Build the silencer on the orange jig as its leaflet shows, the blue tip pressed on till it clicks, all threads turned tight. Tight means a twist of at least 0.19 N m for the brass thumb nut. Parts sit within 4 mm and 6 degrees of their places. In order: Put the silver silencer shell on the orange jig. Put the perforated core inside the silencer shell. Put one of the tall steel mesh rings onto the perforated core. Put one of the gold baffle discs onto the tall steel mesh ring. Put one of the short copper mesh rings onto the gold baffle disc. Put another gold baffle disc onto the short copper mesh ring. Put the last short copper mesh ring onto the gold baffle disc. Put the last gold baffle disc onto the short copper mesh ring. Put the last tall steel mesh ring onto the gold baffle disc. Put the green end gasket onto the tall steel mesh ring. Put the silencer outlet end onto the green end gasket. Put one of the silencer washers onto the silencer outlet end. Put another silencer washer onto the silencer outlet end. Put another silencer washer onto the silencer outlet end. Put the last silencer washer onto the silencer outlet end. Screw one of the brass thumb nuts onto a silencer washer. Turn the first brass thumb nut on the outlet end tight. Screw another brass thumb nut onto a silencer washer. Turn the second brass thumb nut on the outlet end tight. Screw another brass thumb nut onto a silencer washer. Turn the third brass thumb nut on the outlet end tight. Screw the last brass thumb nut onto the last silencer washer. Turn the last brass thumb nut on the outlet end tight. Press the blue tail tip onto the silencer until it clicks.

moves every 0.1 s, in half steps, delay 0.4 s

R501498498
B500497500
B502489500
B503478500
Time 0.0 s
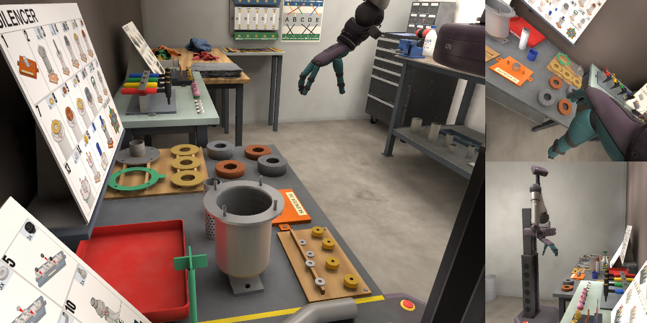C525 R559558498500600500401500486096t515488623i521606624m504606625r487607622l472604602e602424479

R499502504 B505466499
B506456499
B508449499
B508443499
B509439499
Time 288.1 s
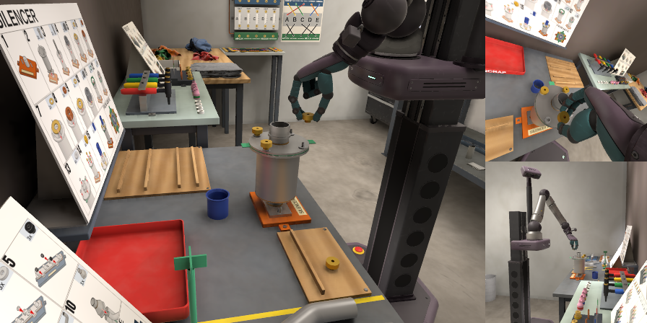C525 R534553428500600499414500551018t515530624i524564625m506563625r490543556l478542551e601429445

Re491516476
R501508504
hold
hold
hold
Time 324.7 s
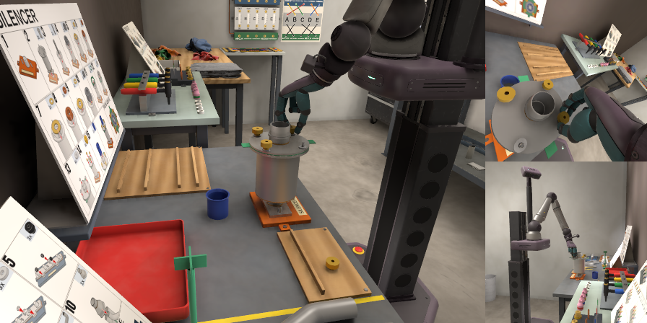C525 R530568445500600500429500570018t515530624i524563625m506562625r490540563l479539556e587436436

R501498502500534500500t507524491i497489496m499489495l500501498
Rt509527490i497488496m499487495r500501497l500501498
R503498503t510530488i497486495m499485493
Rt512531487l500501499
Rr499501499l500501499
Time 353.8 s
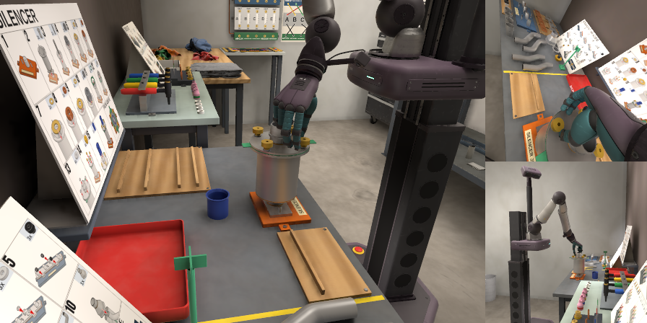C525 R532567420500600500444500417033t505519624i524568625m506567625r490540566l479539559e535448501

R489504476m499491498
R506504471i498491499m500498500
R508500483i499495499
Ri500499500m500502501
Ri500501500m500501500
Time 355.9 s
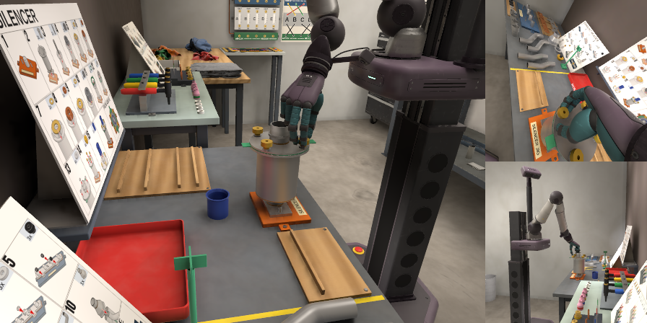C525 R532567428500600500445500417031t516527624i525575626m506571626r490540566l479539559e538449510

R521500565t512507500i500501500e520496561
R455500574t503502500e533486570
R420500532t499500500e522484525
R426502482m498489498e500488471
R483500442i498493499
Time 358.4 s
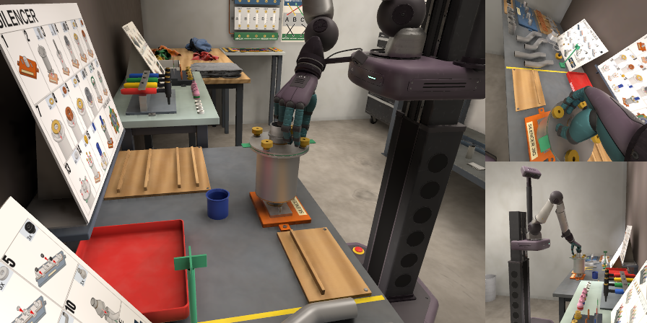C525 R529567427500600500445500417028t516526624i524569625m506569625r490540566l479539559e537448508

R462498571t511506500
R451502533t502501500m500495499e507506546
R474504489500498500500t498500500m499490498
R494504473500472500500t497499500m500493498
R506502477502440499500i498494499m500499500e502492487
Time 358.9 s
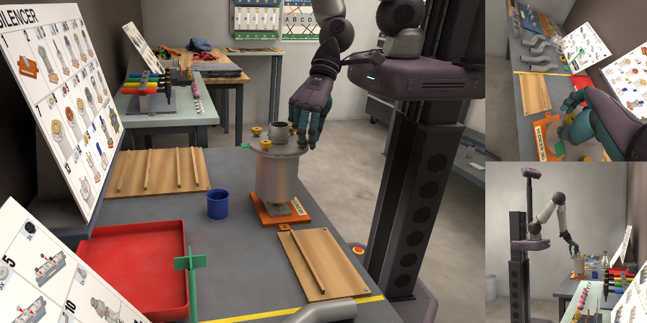C525 R539567424500600500445500417031t514524624i524568625m506573626r490540566l479539559e535449505

R504498493500416500500i499498500
R504496499498412501500i500501500
R501496502498436501500i501501500m500501500
hold
R501498502500488500500
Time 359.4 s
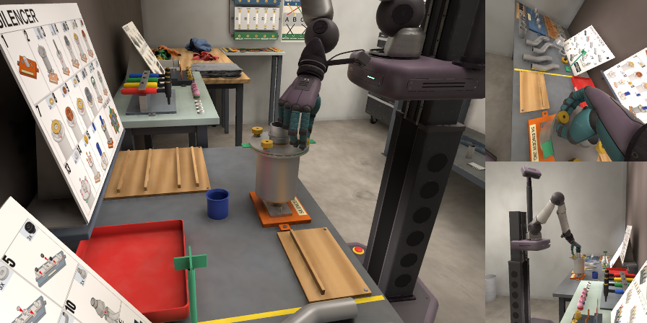C525 R533568424501600501457501410027t515526624i524568625m506567625r490540566l479539559e536450508

hold
hold
hold
hold
hold
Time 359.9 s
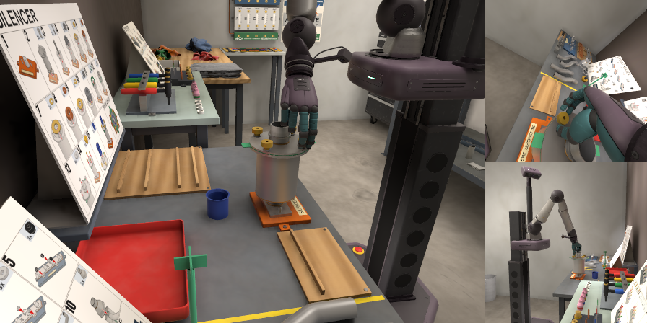C525 R533568424500600500496500400028t515525624i524568625m506568625r490540566l479539559e539445503

hold
Rt500505500i500496500m500495500
hold
Rt500505500i500495500m500495500
Rt500499500i500495500m500495500
Ri499500500m500495500
Rt500505499i499499500m500499500
Rt501512497i499497499m500498498r500500498l500500499
Rt501514497i499495499m500497498r500500497l500500497
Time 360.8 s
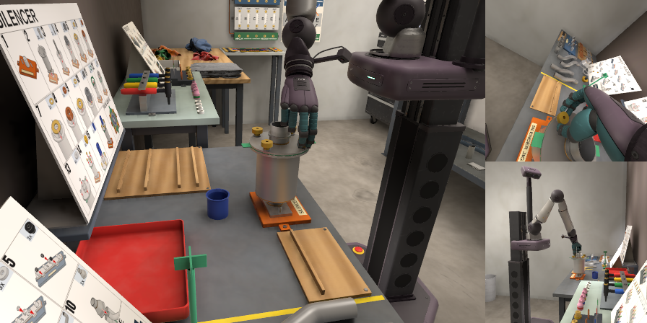C525 R533568424500600500497500400022t515528625i524564625m506564625r490540566l479539559e539445503

R502500501500508500500t501511497
R502498501500524500500t501511497r500500497l501500497
R502498501500540500500r500500497
R502498501500548500500r500500497l501501498
R502498501500542500500t503512497i500495498m499495498r500500497l500500498
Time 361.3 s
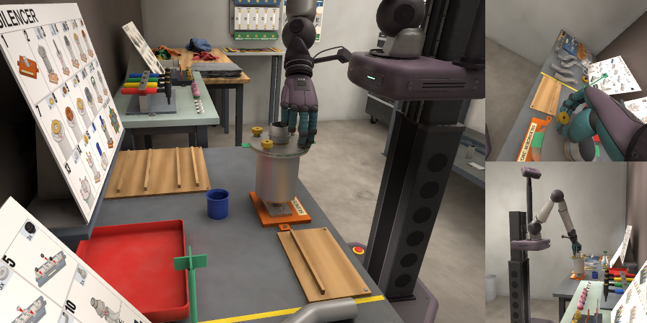C525 R533568424500600500497500400020t515529624i524564626m507563625r490540565l479539558e539445503

Rt505513497l500500498
R502498501500512500500t506514496i499494498m499494497r500501497l500500498
Rt506515496l500501498
hold
Rr499501498l500501499
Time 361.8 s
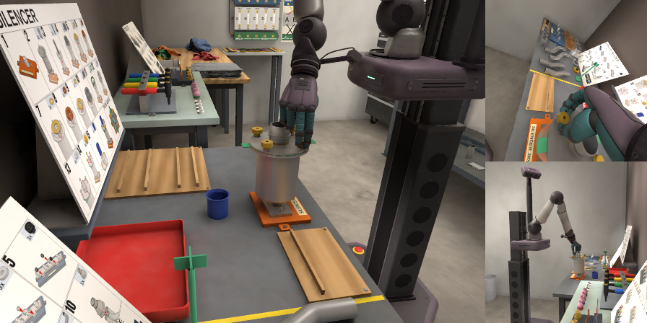C525 R533568424501600500473501404019t512529624i524563625m507562625r490540560l479540554e536449509

Rt506514496i498493498l500501499
hold
Rt507515496r500502499
hold
R500498500498502501500t507518495i499492497m500492497r500501500e495510510
R500498500498514501500t507528490i498487496m500488495e489522518
R502498499500528500500t507532487i498485495m500486494
R502498499500540500500t507533487i497484495
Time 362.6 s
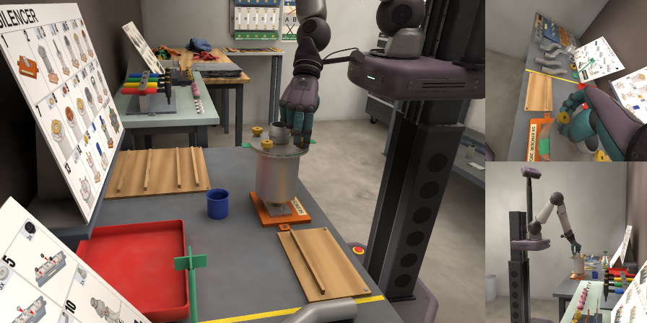C525 R534568424501600500468501405018t513529624i524563625m506562625r490542556l478542551e536451510

R502498499500544500500i497484494m499486493
R501498502501546502500t509533486i497485494m499485493
R501498502501544502500t511533486
R501498502501532502500
hold
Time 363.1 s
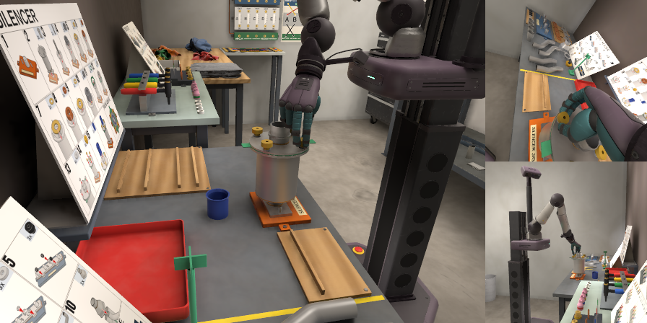C525 R534568424501600500457500410017t513530624i524561625m507562625r490543556l478542551e534454513

Rt513533486
hold
hold
R501500502500514500500
R501500502500528500500
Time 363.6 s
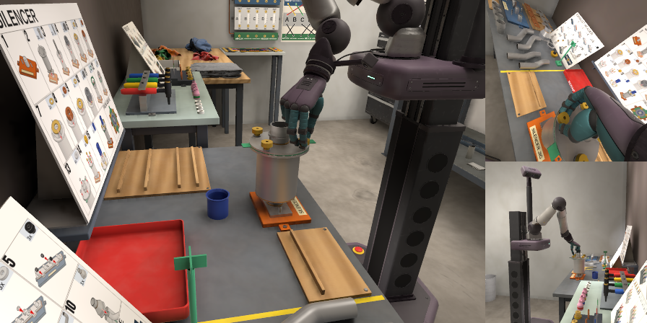C525 R534568424500600500435500424016t511530624i525561625m507562625r490543556l478542551e530460513

R501498502500538500500t514533485
R502498501500540500500
R502498499500528500500
hold
hold
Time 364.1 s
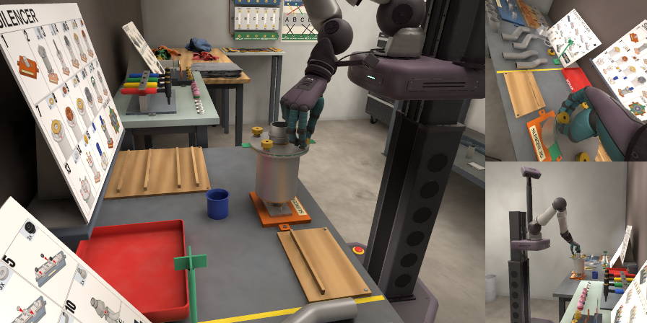C525 R534568424500600500431500428016t512530624i525561625m507562625r490543556l478542551e529461512

Rt510532486i496483493m498485493
hold
hold
R502498499500516500500
R502498499500528500500
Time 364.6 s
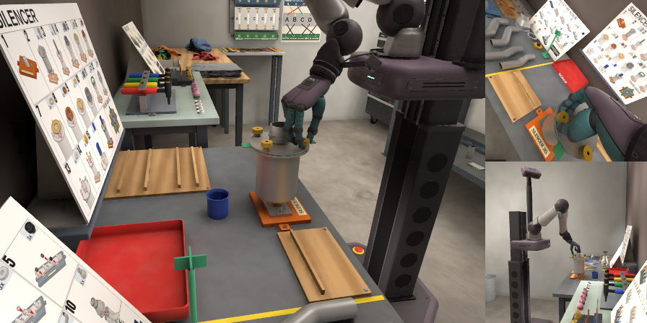C525 R533568424501600500419501441017t517530624i525562625m507561625r490543556l478542551e526463508

R502498499500528500500t507532486m500486493
hold
hold
hold
hold
R501498502500512500500
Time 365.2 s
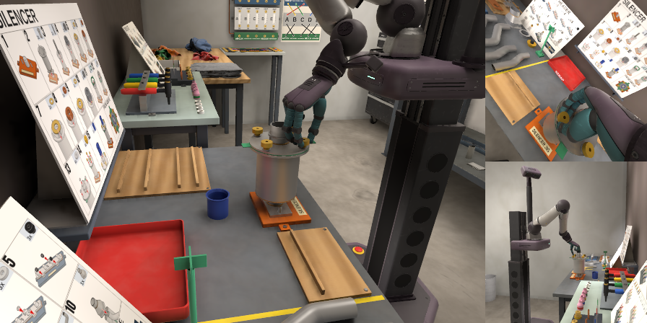C525 R534568424501600500413501450016t516530624i524562625m506561625r490543556l478542551e525464505

R501498502500522500500
R501500502500528500500
R501498502501530502500
hold
R501498502t513532486i497485494
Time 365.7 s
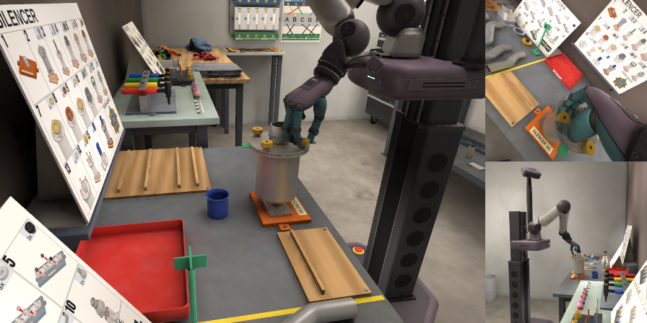C525 R534568424501600500411501455017t515530624i524562625m506562625r490543556l478542551e525465504

R501498504500506500500
hold
hold
Rt511525491i497488496m499487495
Rt504509498i499496499m500495499
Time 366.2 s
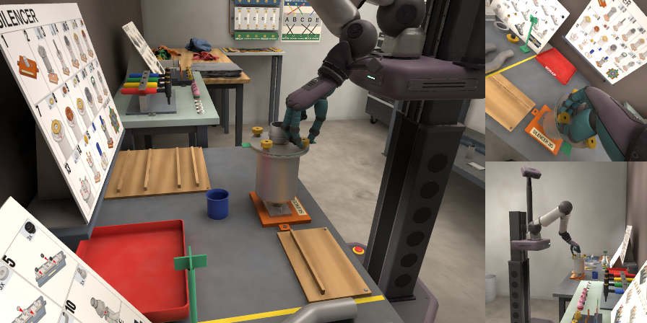C525 R534568424500600500405500468017t512530624i524561625m507563625r490543556l478542551e523466499

Rt500499500i500501500m500501500
Rt500497500i500503500m500503500
Rt501495500i500505500m500505500
Rt503484500i501517500m500516500r500498503l501498502
Rt503475500i499527500m500524500r500498506l501498505
Rt502481500i499520500m500519499r500500505l500499504
Ri498510500r500500503l500499503
Rr500500502l500500502
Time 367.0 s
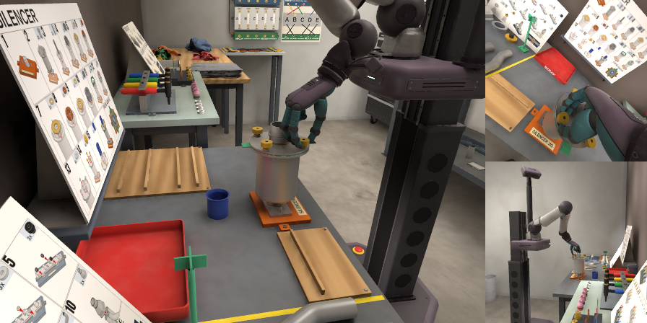C525 R533568424500600500405500469024t512527624i525565625m507566626r490543556l478542551e523466499

Rr500500502
Rr500500502l500500502
Rr500500502l501499502
Rl500500502
Rr500500502
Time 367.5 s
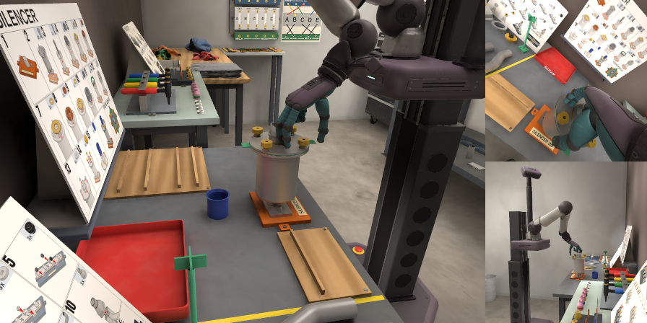C525 R534568424501600500405500469071t515504624i524589626m507589625r490541563l478540557e523466499

R502486501r500499501l500500501
R501468502r500499501
R496438501500496500500
R490418503500490500500e549438554
R478424502500478500500e550448573
R466446504500466500500
R456468505498458501500
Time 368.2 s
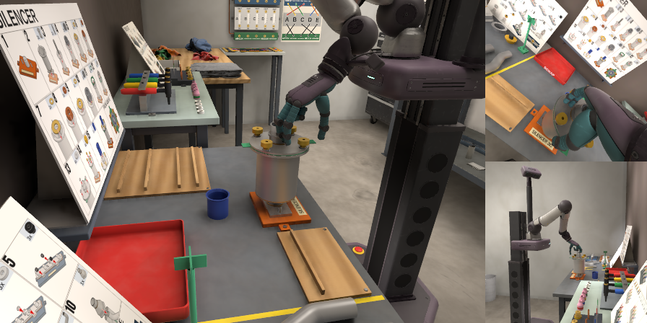C525 R533565424501600500405501469071t515504624i524589626m507589625r490540566l478539560e524465499

R451482504498454501500
R449488504498452501500
R451492504500452500500
R452494506500454500500
R451494504500454500500
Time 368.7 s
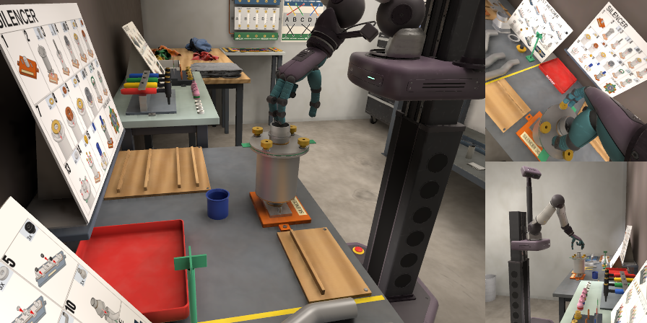C525 R527553424501600500413501451071t515504624i524589626m507589625r490540566l478539560e533456513

R449496504498454501500
R449498504498454501500
R449502504499454502500
R449508504499454502500
R451516504499452502500
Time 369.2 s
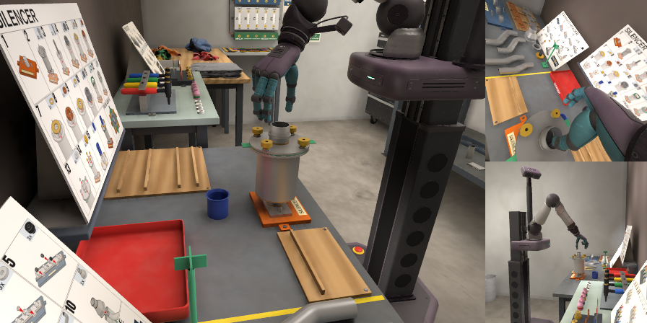C525 R517552425501600501434502425071t515504624i524589626m507589625r490540566l478539560e538455523

R451526504498452501500
R451540504500452500500
R453556503500452500500e458640521
R453582503500452500500e460646505
R453604503498454501500e465648494
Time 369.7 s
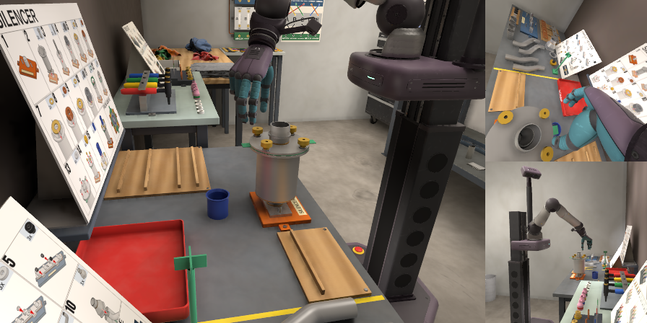C525 R506554425501600500462501407071t515504624i524589626m507589625r490540566l478539560e535464529

R453620503501454502500e469642478
R455624503501456502500e477638469
R457624502501456502500e479622456
R461616503500460500500e484608451
R470594503500466500500
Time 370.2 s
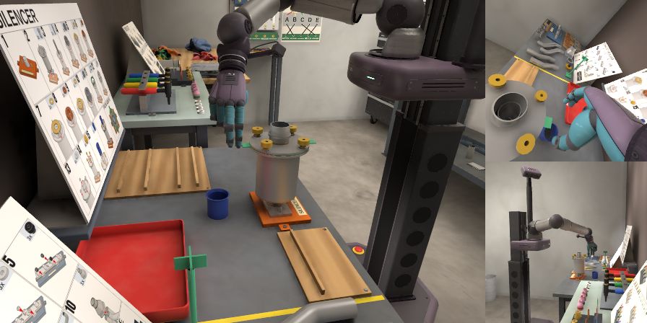C525 R495569426501600500495500400071t515504624i524589626m507589625r490540566l478539560e527493533

R478566502499476502500
R488536501499486502500
hold
hold
hold
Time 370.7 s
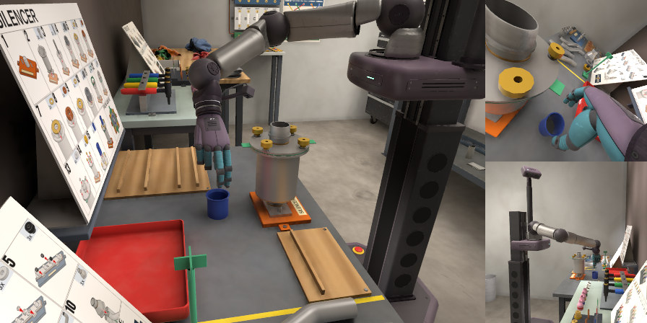C525 R487593426501600500523500403071t515504624i524589626m507589625r490540566l478539560e522517524

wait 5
Re494482495
Re486448487
Re478418475
Re478404467
hold
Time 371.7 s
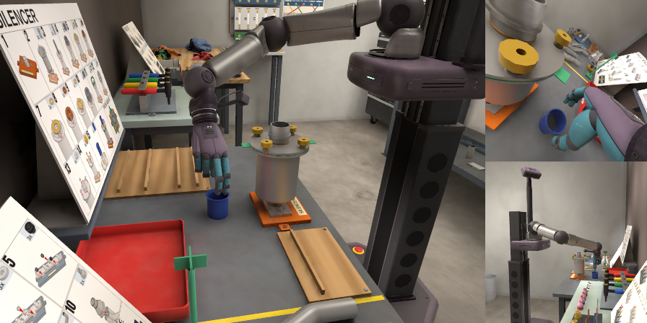C525 R485596426500600500527500404071t515504624i524589626m507589625r490540566l478539560e522521522

hold
hold
hold
hold
hold
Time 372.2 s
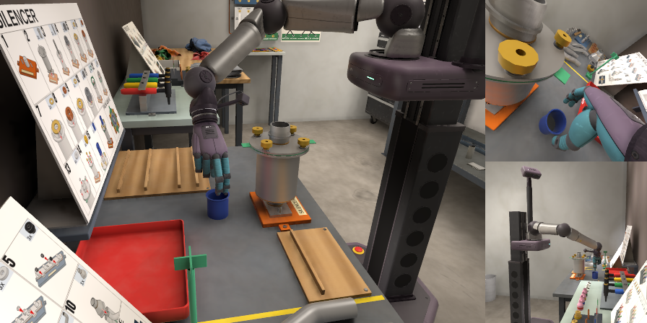C525 R485596426500600500528500404071t515504624i524589626m507589625r490540566l478539560e519507518

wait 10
R502508499
R502520499
R502536499501500502500
R502548499
R502548499
R502544501
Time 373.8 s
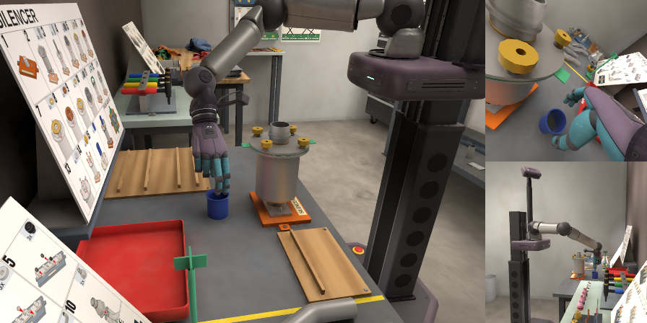C525 R485596426500600500527500404071t515504624i524589626m507589625r490540566l478539560e519506517

R502534501
R502526501
hold
R500506500
hold
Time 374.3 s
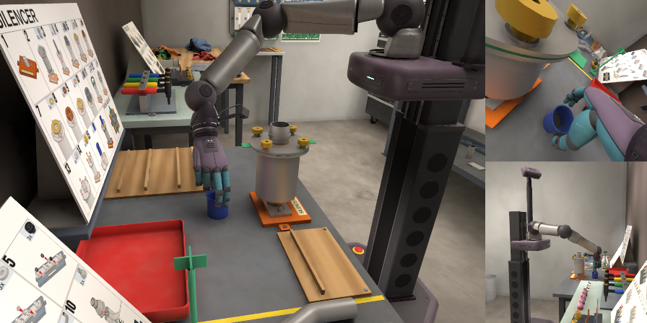C525 R485605426500600500527500404071t515504624i524589626m507589625r490540566l478539560e518511515

hold
hold
Rt500505500i500496500m500495500
R502498501
Rt500505500i500496500m500495500
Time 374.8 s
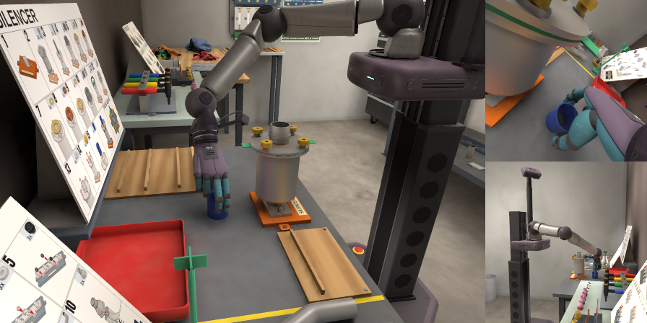C525 R485608426500600500527500404071t515504624i524589626m507589625r490540566l478539560e518514515

Rt500505500i500496500m500495500
Rt500505500i500495500m500495500
Rt500504500i500495500m500495500
Rt500504500i500495500m500495500
Rt500504500i500495500m500495500
Rt500504500i500495500m500495500
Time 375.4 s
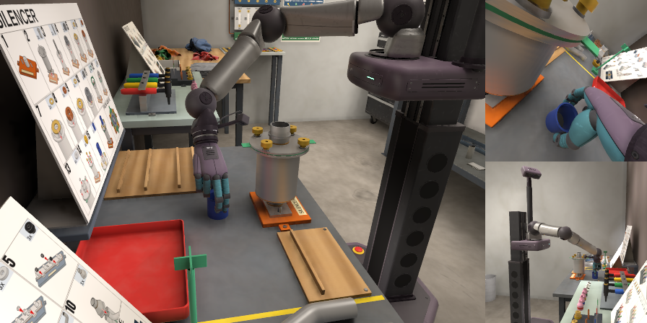C525 R485608426500600500527500404059t515510624i524584626m507583625r490540566l478539560e518514515

Rt500499500i500495500m500501500
Rt500505500i500498500m500499500
Rt501514498i499495499m500495499r500500498l501501498
Rt502523496i499491498m499490497r500500497
Rt502522496i499490498r500500497l501500497
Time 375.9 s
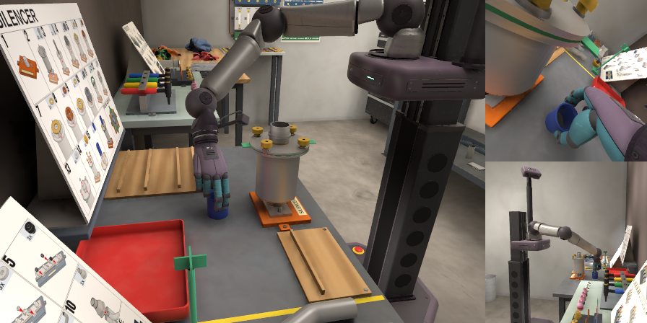C525 R485608426500600500527500404048t515514624i524577626m507577625r490540566l478539560e518514515

Rt502522496i499488498m500488497r500500497l500500497
Rr500500497
Rr500500497l500500498
Rr500500497l501501498
hold
Rt501523495r500501497l500501498
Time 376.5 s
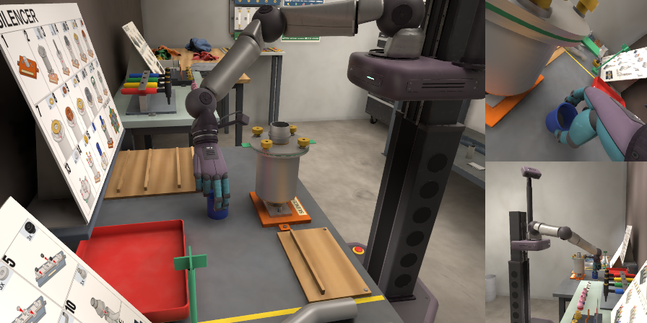C525 R485608426500600500527500404045t515516624i524576625m506576625r490540562l479539556e518514515

hold
R502490501
R502474501r499501499l500501498
R502444501
R502410501500502500500
R504382501r500502499e506424521
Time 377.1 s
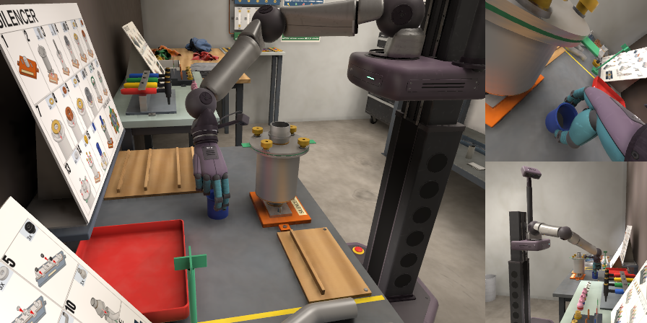C525 R485608426500600500527500404045t515516624i524576625m507576625r490541557l479541553e518514515

R507364502500504500500e512416528
R509356502500504500500
R509352504500506500500
R518356503499510498500
R529360506499520498500
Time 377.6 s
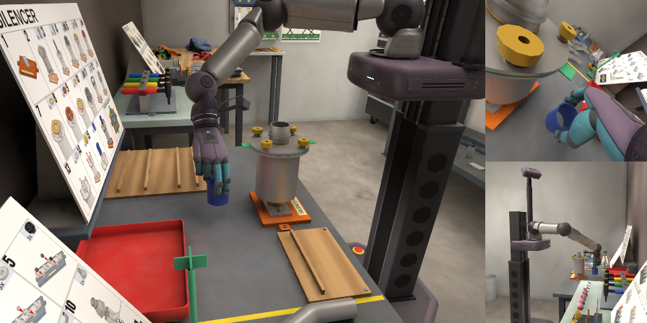C525 R486596426500600500527500404045t515516624i524576625m507576625r490542556l478542551e518505517

R544374508500530500500
R558396512500540500500
R568422513500544500500
R571442515499548498500e570386513
R571456515499548498500e574386497
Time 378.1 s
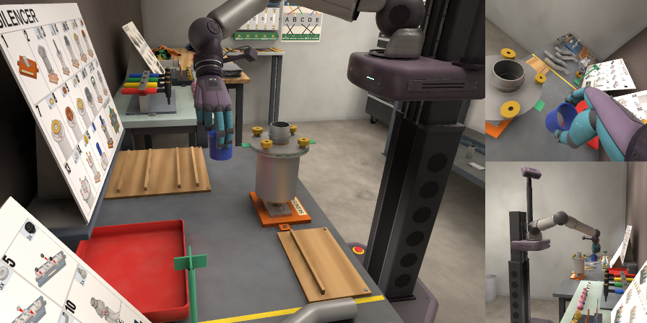C525 R488566426500600500521500402045t515516624i524576625m507576625r490543556l478542551e523484523

R571464515500548500500e580382481
R571472515500548500500
R571478515500548500500
R570486513500548500500
R568492513500546500500
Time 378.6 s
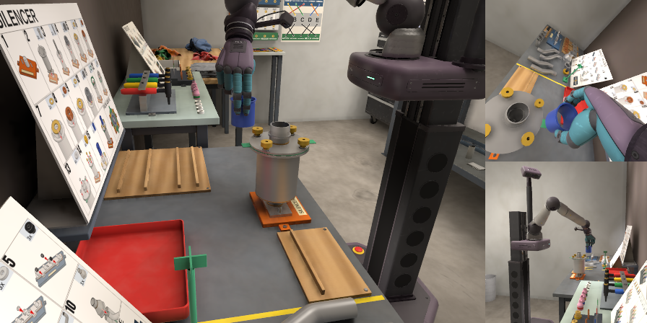C525 R501549429500600500489500401045t515516624i524576625m507576625r490543556l478542551e537459527

R560502512500540500500
R542514509500530500500
R524518505500518500500
hold
hold
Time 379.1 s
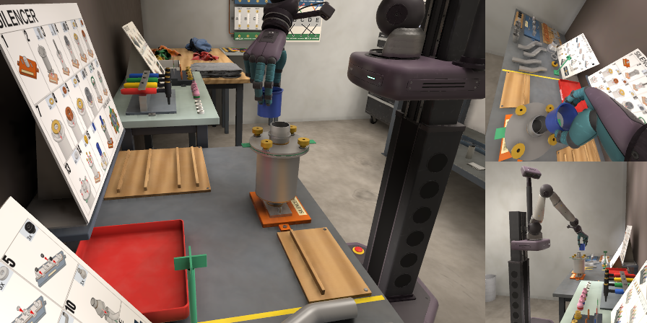C525 R515545431500600500456500410045t515516624i524576625m507576625r490543556l478542551e557434514

R503500503
hold
R503498503500500500500
hold
R502498501
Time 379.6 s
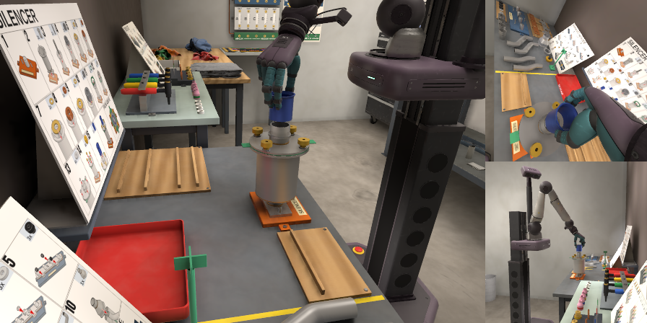C525 R521548432500600500444500417045t515516624i524576625m507576625r490543556l478542551e564427502

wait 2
R502504501
R502510501t503522496i498488498
R502514501
R502516501
R503514503
R502514501
R502514501t501523495m500490497
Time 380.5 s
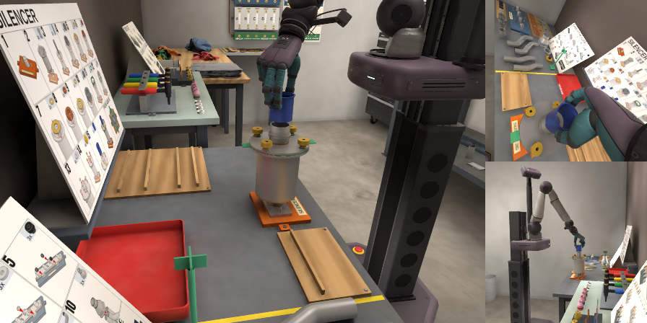C525 R521549433500600500444500417045t515516624i524576625m507576625r490543556l478542551e563427502

R502514501
R502514501
R502512501
hold
hold
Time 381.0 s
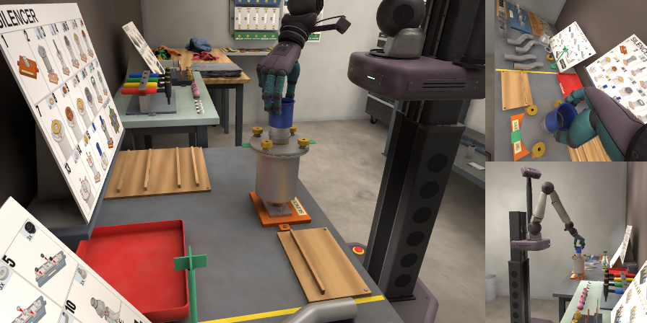C525 R521552433500600500444501417045t516516624i524576625m507575625r490543556l478542551e561428499

hold
hold
R503504503t501534490i498482496m499484495l500500501
R503506503t503544484i498477494m499479493
R502508501t503545484
R502510501t504545483i498475493m500477492
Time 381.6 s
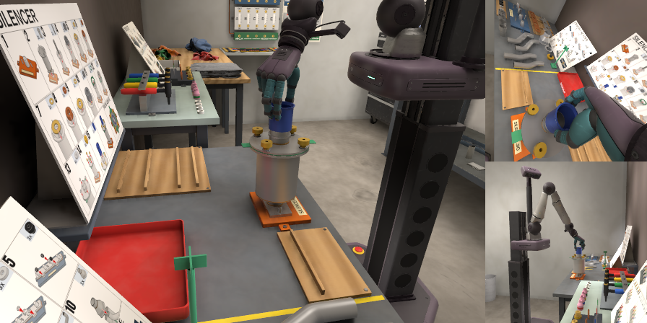C525 R521554432500600500444500417045t516516624i524576625m507576625r490543556l478542551e559428497

R501514502
R501518502
R502518501
R503520503
R503524503
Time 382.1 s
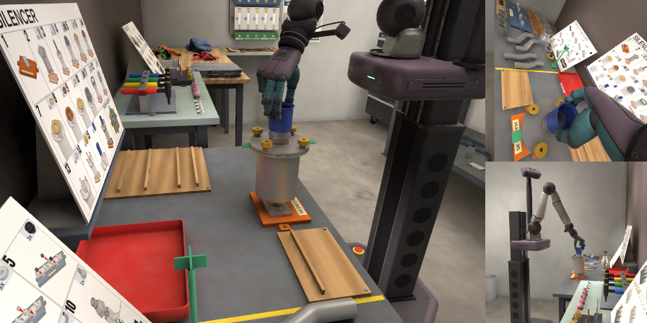C525 R521555432500600500444500417044t515517624i524576625m506575625r490543556l478542551e559428496

R502528501
hold
hold
hold
R503516503i496478494l500500499
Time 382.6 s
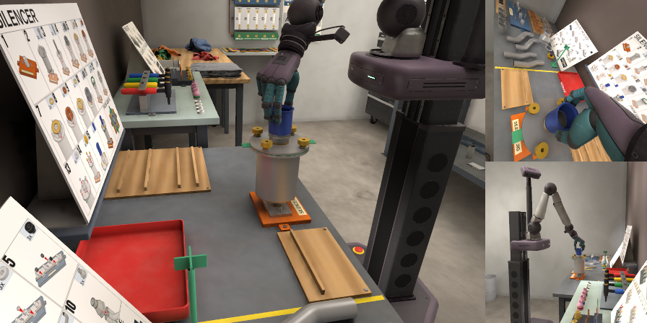C525 R521557432500600500444500417043t514517624i525575625m507575624r490543556l478542551e557429495

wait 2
R503508503
R501500504
R501494504
R501490504
R503490503
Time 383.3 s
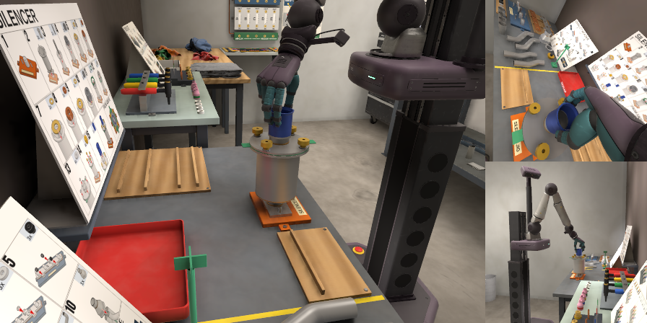C525 R521558432499600500444500417044t513516624i524574625m507574624r490543556l478542551e556430493

hold
hold
hold
Rt503524495i499488498m499488497
Rt500499500i500499500m500499500
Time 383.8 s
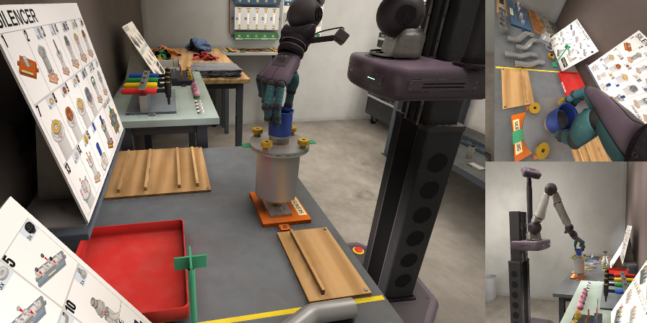C525 R521557432500600500444500417044t513516624i524575625m507575625r490543556l478542550e557429495

Rt500498500i500502500m500502500
Rt500496500i500504500m500504500
Rt501490500i499510500m500510500r500499502l500499501
Rt501488500i499515500m500515500r500498506l501498505
Rt501493500i499508500m500508500r500499504l501499504
Rt501498500r500497504l501499506
R501492502t501501500r500498504
